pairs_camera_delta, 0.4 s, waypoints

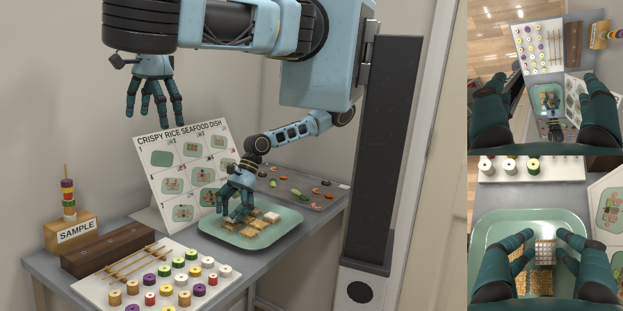R -12 169 1128, -38 91 -18, -79 -21 58, 33, tips 19 -25 131, 19 24 131, -19 25 131, -19 -24 131. L -168 -84 808, -4 95 30, -70 -24 67, 112, tips 19 66 131, 19 -66 131, -19 -66 131, -19 66 131. Base. Camera 560, 4 -95 -30

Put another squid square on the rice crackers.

R: position x=-2 y=+12 z=+5 rotation rx=-0.1 ry=+0.6 rz=+0.5 grip=+13 thumb thumb_x=+0 thumb_y=-6 thumb_z=+0 index index_x=+0 index_y=+7 index_z=+0 middle middle_x=+0 middle_y=+5 middle_z=+0 ring ring_x=+0 ring_y=-5 ring_z=+0 | L: position x=+0 y=+0 z=+0 | base forward=+0 left=+0 turn_left=+0.0
